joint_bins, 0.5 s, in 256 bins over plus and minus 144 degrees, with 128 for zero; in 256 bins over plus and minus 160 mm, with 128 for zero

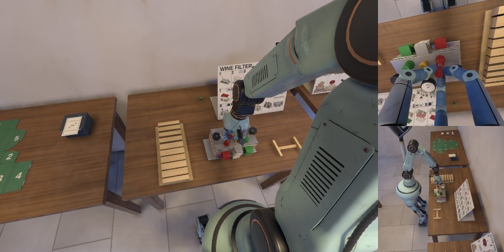R joints 5 11 133 1 30 -56, 339 -30 182, 0 0 -100, 64 77 0, 9, tips 0 -17 147, 10 6 145, -8 5 145. Torso joints 314. Base. Head -10 56. Camera 39 198 754, 55 -10 -83, -17 -98 0

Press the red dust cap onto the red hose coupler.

128 129 128 128 126 128 0 128 128 128 128 128 128 127 128 129 128 128 128 128 128 128
